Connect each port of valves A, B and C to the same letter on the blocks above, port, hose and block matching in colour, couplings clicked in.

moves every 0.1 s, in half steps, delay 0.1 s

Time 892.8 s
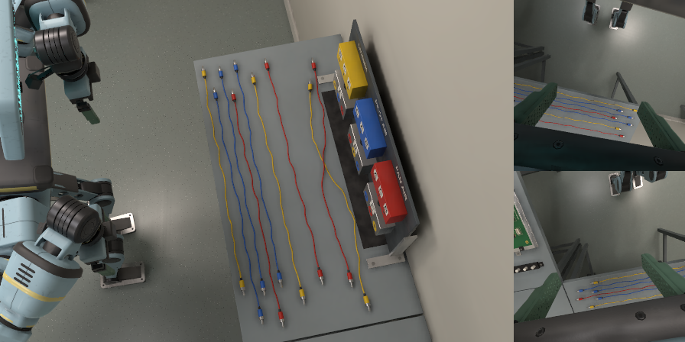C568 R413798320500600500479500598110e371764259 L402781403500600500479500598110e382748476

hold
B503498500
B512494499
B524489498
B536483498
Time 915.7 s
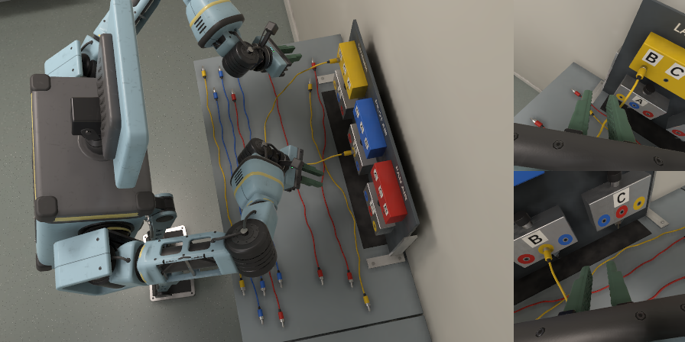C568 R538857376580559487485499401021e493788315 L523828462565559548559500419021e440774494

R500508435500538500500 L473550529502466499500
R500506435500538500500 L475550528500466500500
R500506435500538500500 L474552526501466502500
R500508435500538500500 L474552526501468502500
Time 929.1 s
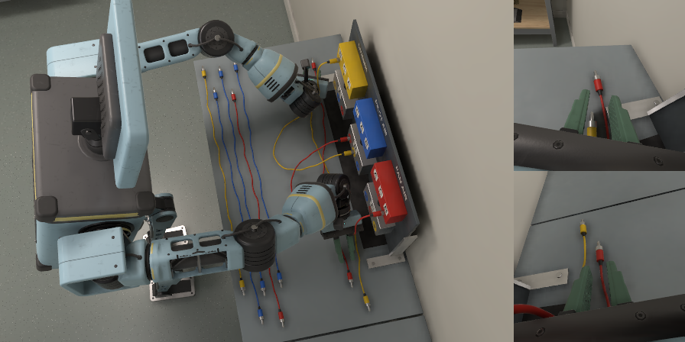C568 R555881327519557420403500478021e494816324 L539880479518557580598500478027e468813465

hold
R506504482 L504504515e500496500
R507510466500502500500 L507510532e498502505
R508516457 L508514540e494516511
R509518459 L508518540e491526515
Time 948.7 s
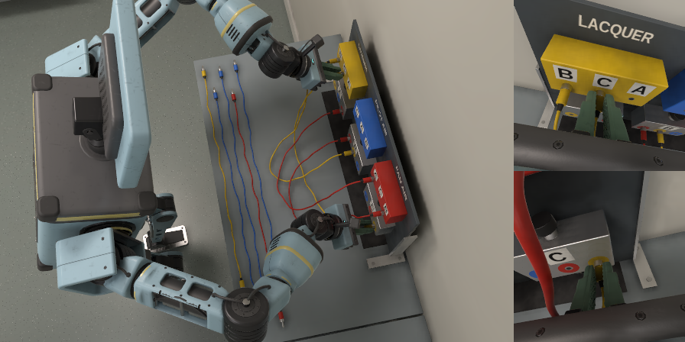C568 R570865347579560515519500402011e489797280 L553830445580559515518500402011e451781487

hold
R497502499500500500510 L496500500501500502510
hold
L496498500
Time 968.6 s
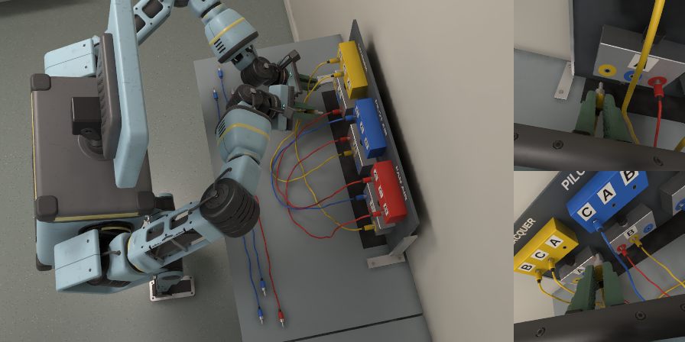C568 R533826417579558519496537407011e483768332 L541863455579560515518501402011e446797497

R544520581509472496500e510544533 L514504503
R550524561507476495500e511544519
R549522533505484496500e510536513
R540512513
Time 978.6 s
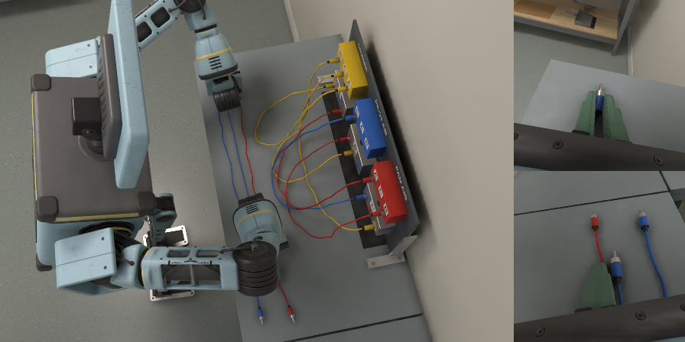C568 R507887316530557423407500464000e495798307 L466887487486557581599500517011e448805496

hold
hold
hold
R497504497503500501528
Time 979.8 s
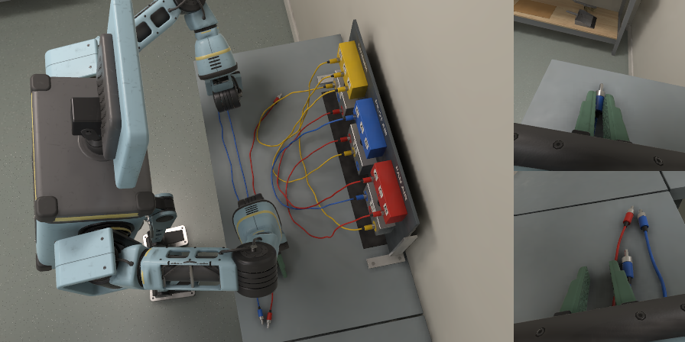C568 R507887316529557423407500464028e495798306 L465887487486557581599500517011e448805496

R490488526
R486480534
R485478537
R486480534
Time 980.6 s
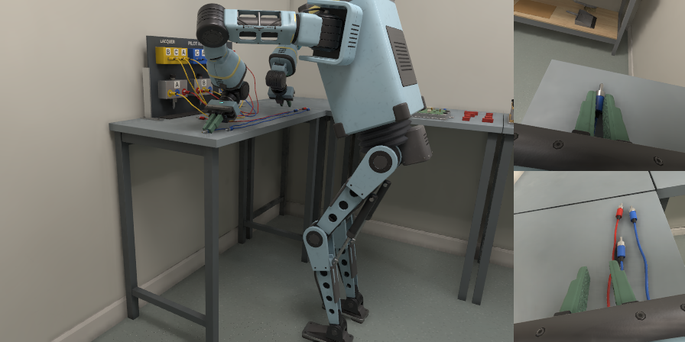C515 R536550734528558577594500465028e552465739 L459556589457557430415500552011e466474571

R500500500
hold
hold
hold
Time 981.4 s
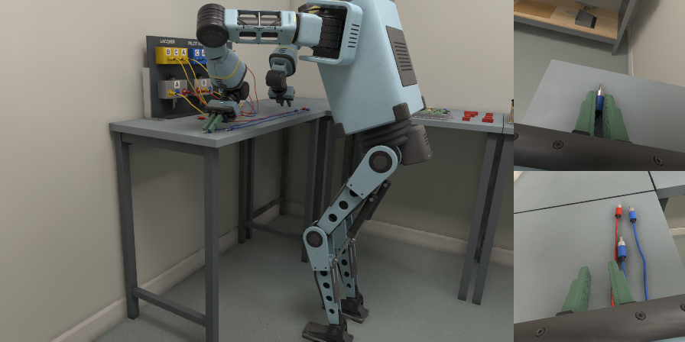C515 R537550734529558576594500465019e552465740 L459556589457557430415500552011e466474571

R551514522500520500500
R552518525500520500500
R538520523501514498500e515508516
R523518518e507506508
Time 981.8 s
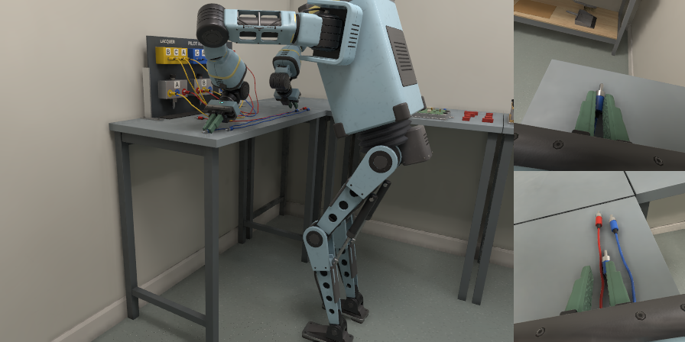C515 R547553739539558571588500452019e557467745 L459556589457557430415500552011e466474571

R515512505500502500497
R516510494
R510508494
R504508497
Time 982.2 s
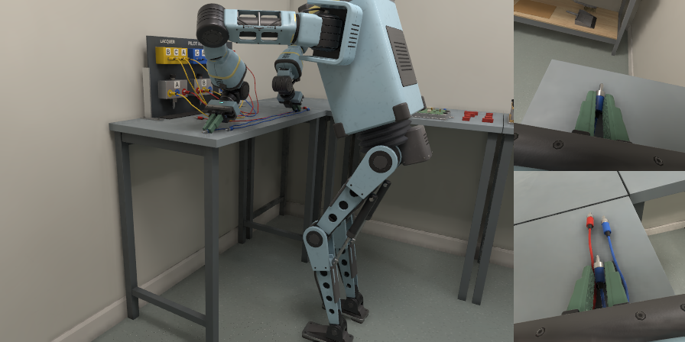C515 R551556740541558571587500451016e558468746 L459556589457557430415500552011e466474571

R500508500
hold
R501506498498500499484
hold
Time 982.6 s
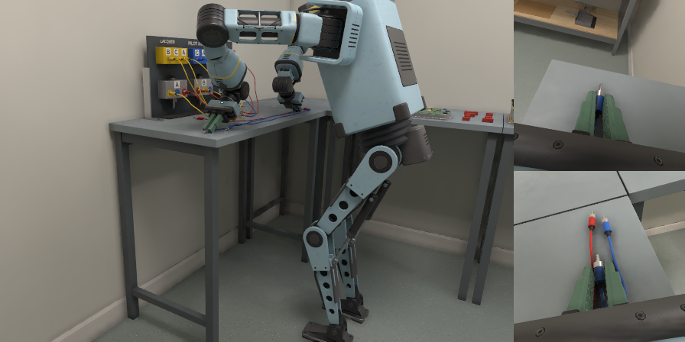C515 R551556740540557571587500451016e558469746 L459556589457557430415500552011e466474571

R503506499
hold
hold
hold
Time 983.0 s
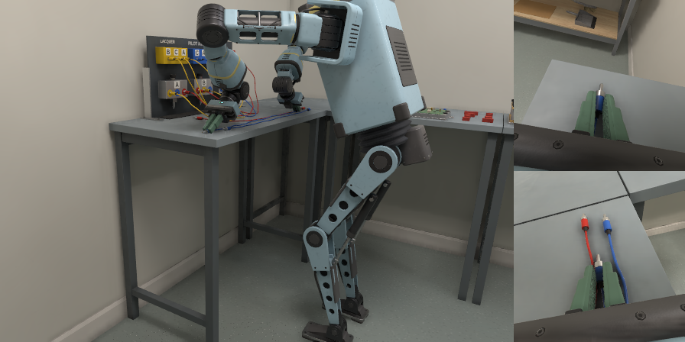C515 R551556740540557572587500451011e557469746 L459556589457557430415500552011e466474571

hold
hold
hold
hold
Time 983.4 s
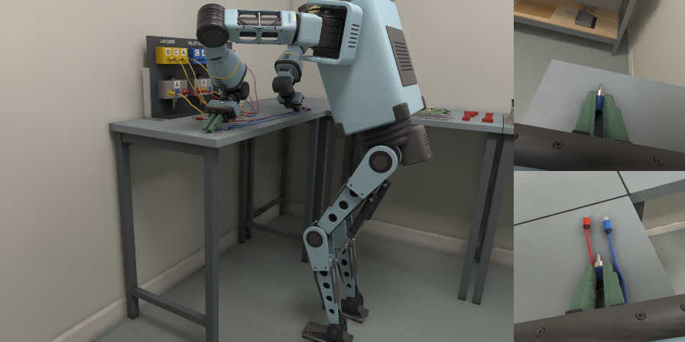C515 R551556740540557572587500451011e557469746 L459556589457557430415500552011e466474571

hold
hold
hold
hold
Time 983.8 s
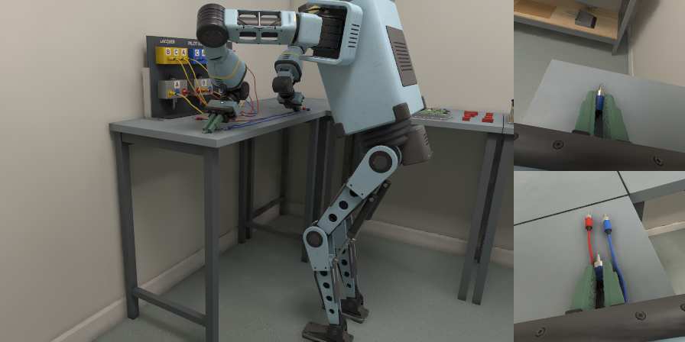C515 R551556740540557572587500451011e557469746 L459556589457557430415500552011e466474571

hold
R500484496497498501500 L501484503
R495460493496494503500 L501464507500504500500
R482430496497484507500 L500442513502510501500e504458495
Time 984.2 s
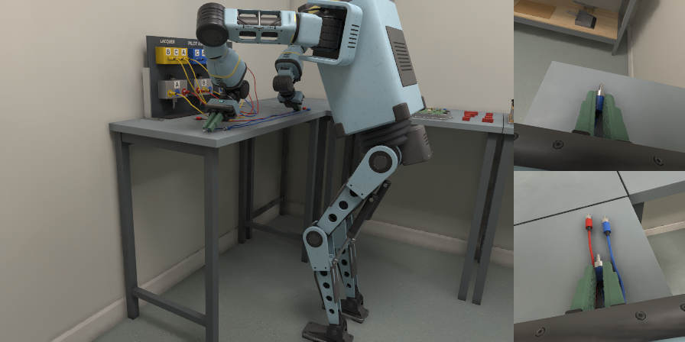C515 R550554739539558571588500452011e558468746 L459554589457557430415500553011e466473571

R470416497497472510500 L497432521502518501500
R459410498496468513500 L491424529503522499500
R451414496496466513500 L488424534503524499500
R442418496498466514500e531430495 L490426544502526501500
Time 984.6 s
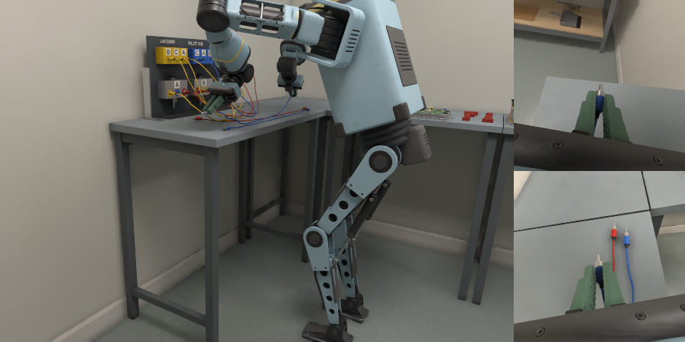C515 R543536739519563575595507470011e563453748 L458539595448559438423499564011e467463568

R435422493498466514500e530434492 L491434556504526502500
R430424489495466515500 L494440564504526502500
R427428485495466515500 L496442569504526500500
R425430484495466515500 L497446572503526499500
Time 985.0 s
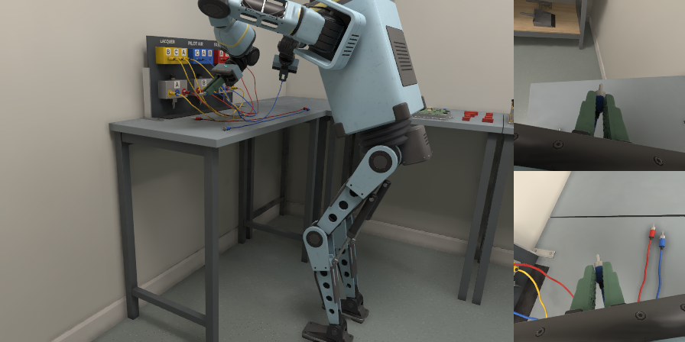C515 R529519737493566575598517495011e570440747 L456524607436560451437497578011e469454570

R424430483497466516500 L498448574502526501500
R423434481497466516500e525494512 L498450574504526502500e511462532
R422436478495466515500e522502515 L499452575504526500500
R420442477496466513500 L499454575504528500500
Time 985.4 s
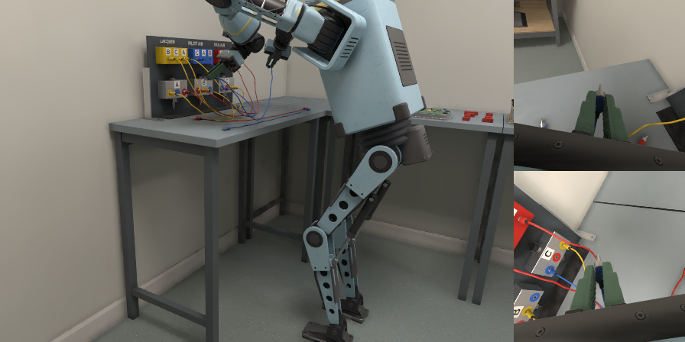C515 R512504733467566567594528519011e576434747 L456513623428561466453495588011e471446576

R420446473497464516500 L500456573504528502500
R419454466497464516500 L500460573504526502500
R418462463495466515500 L501462576504524500500
R414480457495466515500e479508492 L502464579504524500500
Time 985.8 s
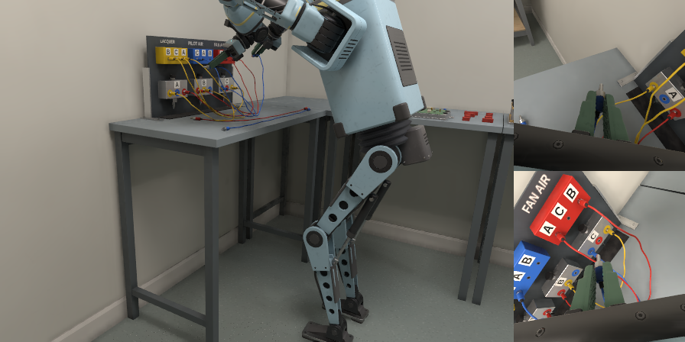C515 R495493726444563554583539541011e578434748 L456504639423561482472493596011e474440581

R412496451495466515500 L503466581504526500500
R417522451495466515500 L503468586504526502500e513484537
R424548459495466515500 L505470591504528502500e514486540
R442574477497466516500 L507476596502528501500e511492541
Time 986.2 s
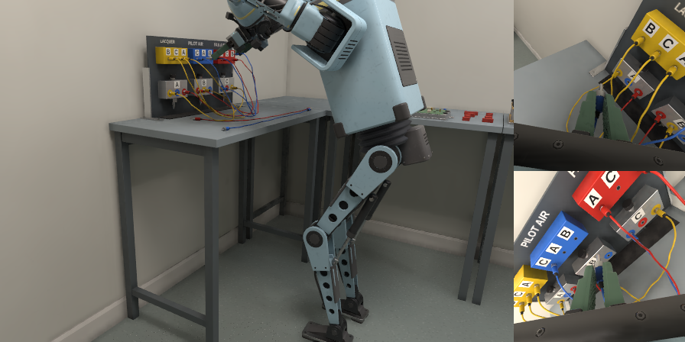C515 R476494716426558535566548558011e572438747 L457496657421561498490490599011e476437588

R461592493495466515500 L507482596504528500500e509500542
R474604503496470513500 L507488596504528500500e509502542
R479608508497478510500 L508494595504526500500
R477608511498488504500 L509500593504526500500
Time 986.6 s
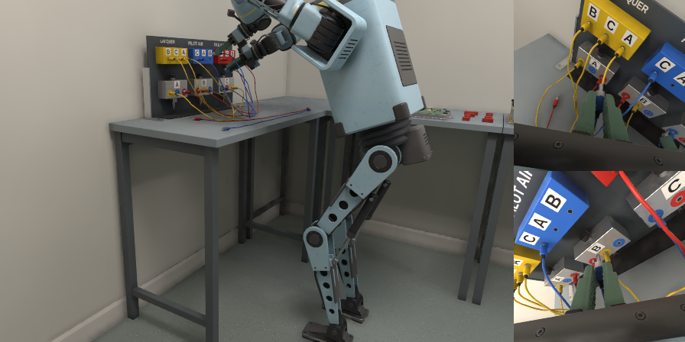C515 R468513715415550516545556569011e569454752 L459493678422561516510488599011e479436598

R473598516 L510504591504526502500
R464574520 L509508588504526502500
R457548526 L509510588504524500500
R462522524 L507510592504526500500
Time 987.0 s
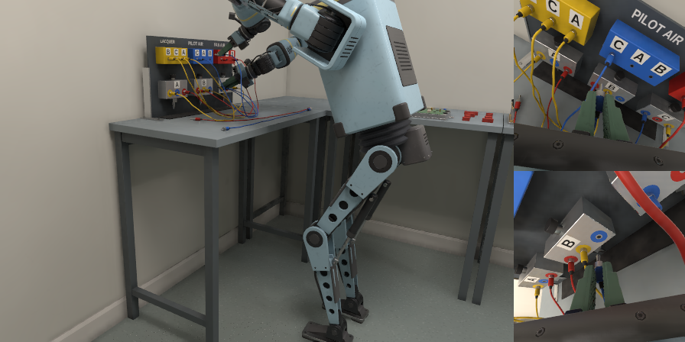C515 R461532719414549512542557571011e565470753 L461494698426560532529486595011e480440608

R474508517 L503514595504528500500e512524548
Re494496495 L488520585504526500500
L473522569504524502500
R498498499 L465516545504516502500
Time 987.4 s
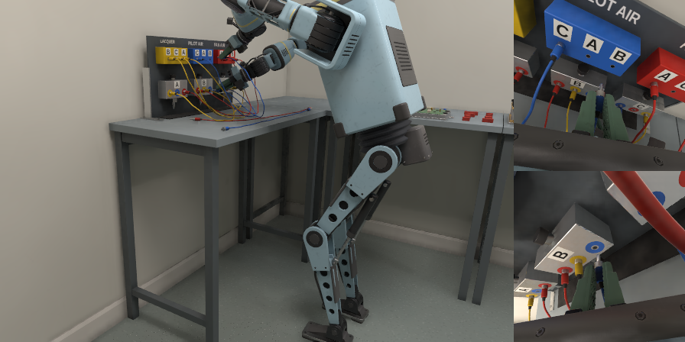C515 R456533722414549512542557570011e563472751 L460497717434559546546483587011e482445617

L467510526
L479502512500502500500
hold
hold
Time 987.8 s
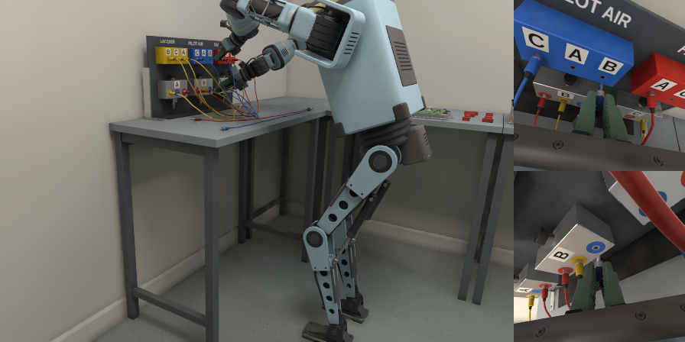C515 R456534722414549512543557570011e562472751 L455499723436558550551483584011e482450620

hold
hold
hold
hold
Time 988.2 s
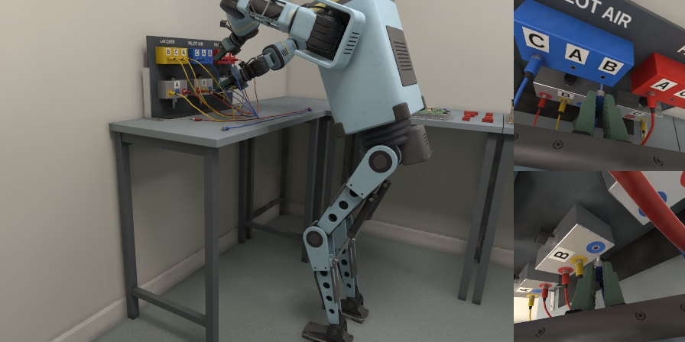C515 R456534722414549512542557571011e562472751 L455499723436558550551483584011e482450620

hold
hold
hold
hold
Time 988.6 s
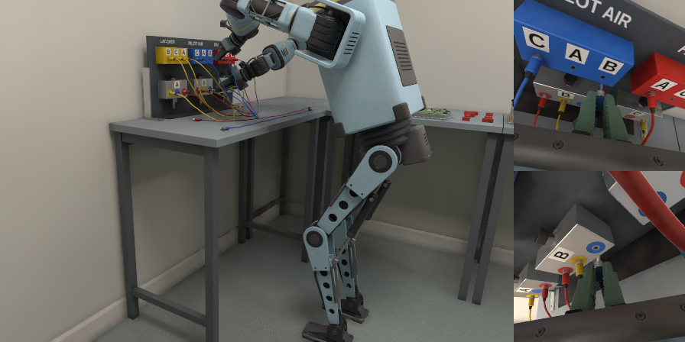C515 R456534722414549512543557570011e562472751 L455499722436558550551483584011e482450620

R494500504499498502500 L493502505
R485500508501496503500 L487502509
R480500510 L483502512
R477500511 L479500512
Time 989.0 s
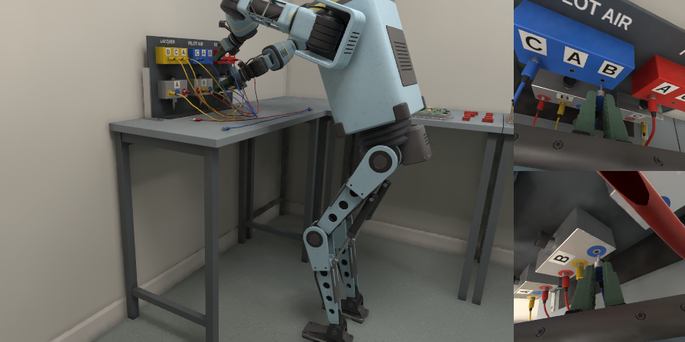C515 R454534723413548511541557571011e562472751 L453499724436559550551483584011e482451620

R475500515501500503500 L473500514502500501500
R472500517501502503500 L470502517503500504500
R463500522502504505500 L464502520504498506500
R462500524504504506500 L461502521504498506500
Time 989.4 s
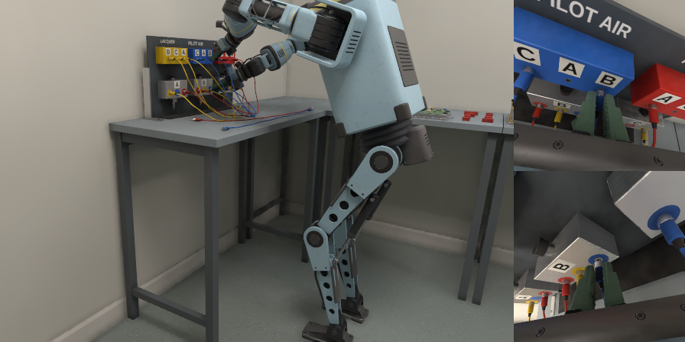C515 R451534724413548511541557571011e560473749 L450499726436558550551483584011e483453622

R459500525504504506500 L464502520505500504500
hold
hold
R463500522 L470502517
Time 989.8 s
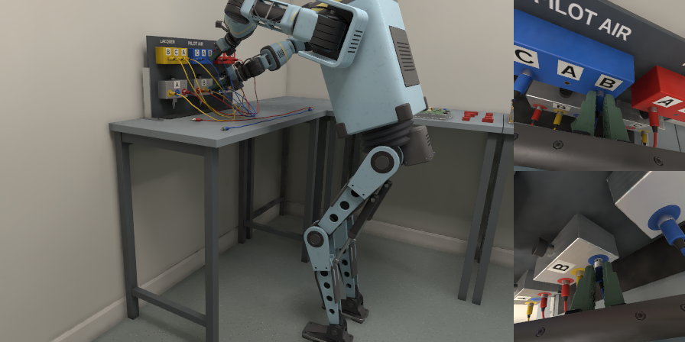C515 R451534724413548512541557572011e560474748 L449499726435558550550483585011e483454624

R480498515501502503500 L486500506504502502500
R496498505500500500500 L502500496501502498500
R499498502 L504500495
R498498504501500503500 L504500495
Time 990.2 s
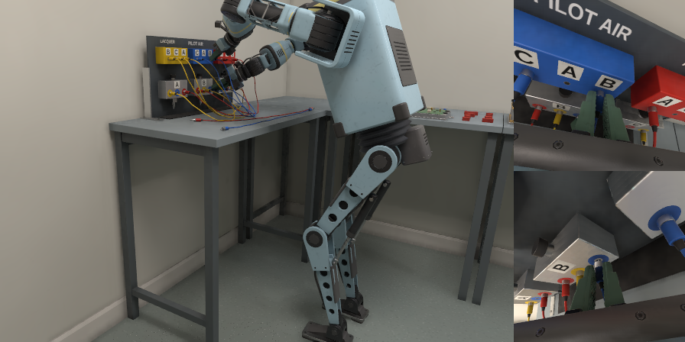C515 R451534724413549511541557571011e560472749 L449499726437558551551483584011e482453622

hold
hold
hold
hold
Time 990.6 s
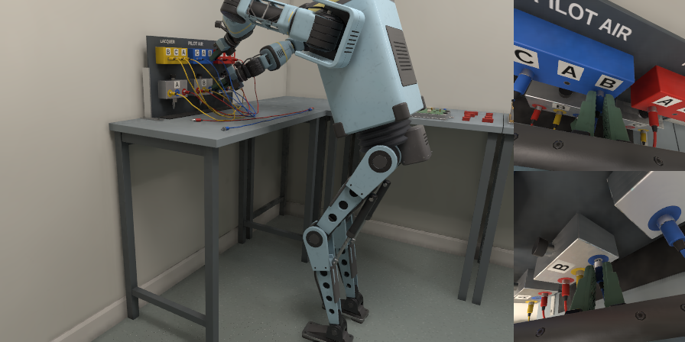C515 R451534724413548510540557572011e561473750 L449499726436558551551482584011e482453622

hold
R499498502
R496498503 L504500495
R487498509501502503500 L501500498
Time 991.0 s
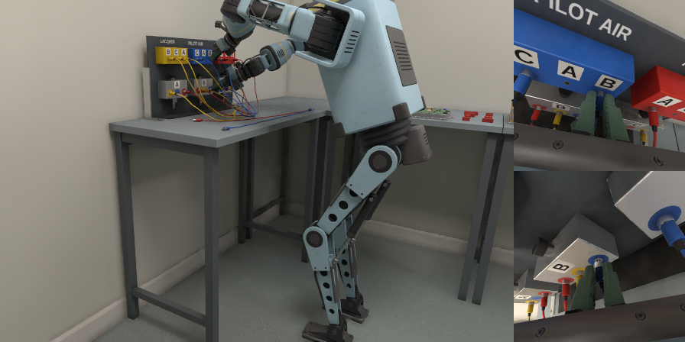C515 R451534724413548510540557572011e561473749 L449499726436558551551482584011e482453622

R474498517502504505500 L495500502
R465498521504506506500 L495500502500500500500
R462498524
R459498525504506506500
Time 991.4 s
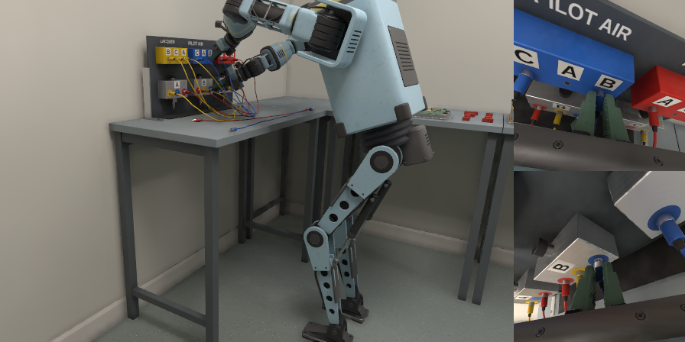C515 R451534724413548511540557571011e560474749 L449499726436558550551483584011e483454623

hold
R459498525
R464498525
R482498514503504504500e495498496 L500500500
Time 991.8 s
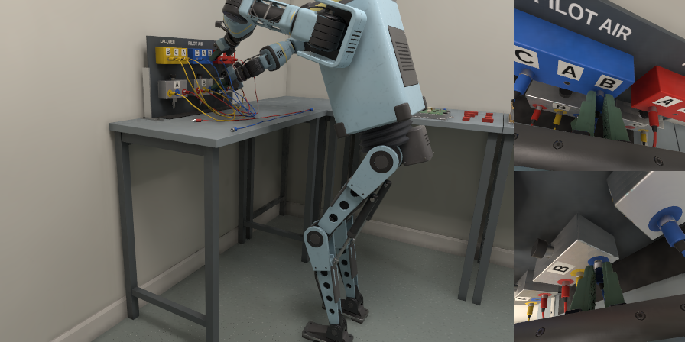C515 R450534725413548511540557571011e560474748 L449499726436558550551483584011e482454623

R501496503500500500500 L504500495
R504496500 L504500495498500499500
hold
R503496499
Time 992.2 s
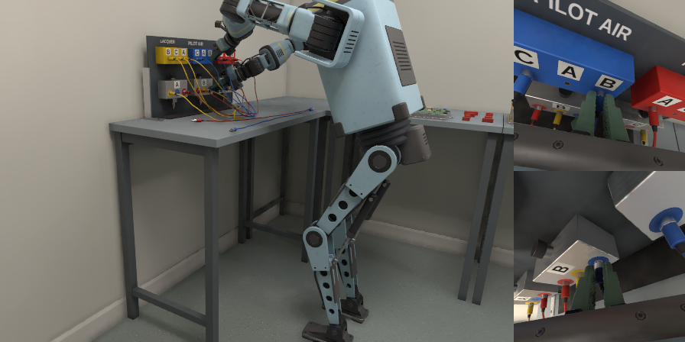C515 R450534725413549510540557571011e560472749 L449499726436558551551483584011e482453622

hold
hold
hold
R492496507503502504500 L498500499e504492500
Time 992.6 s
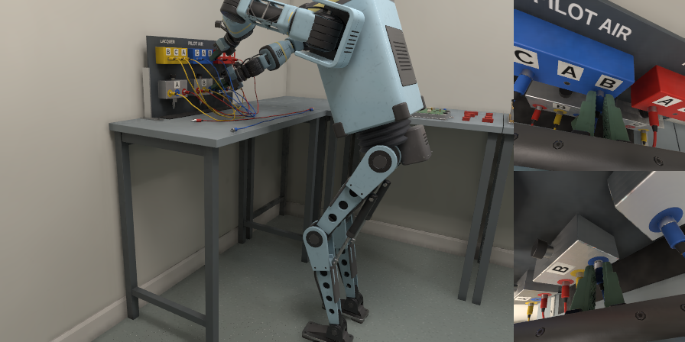C515 R450534725413549510540557571011e560472749 L449499726436558551551483584011e482453622

R481498513504504506500 L495500502502498501500e505496504
R472498517504506506500
R467498522504506506500 L495500502
R465498523
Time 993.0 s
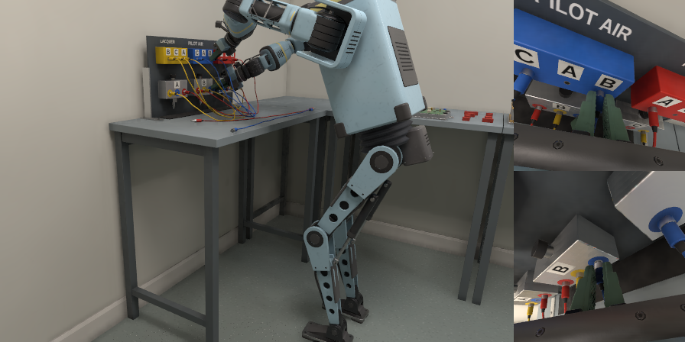C515 R450534725413548511540557571011e560473748 L449499726436558550551483585011e483453623

hold
R464498525
R467498522
R483498512503504504500 L500500500500502500500
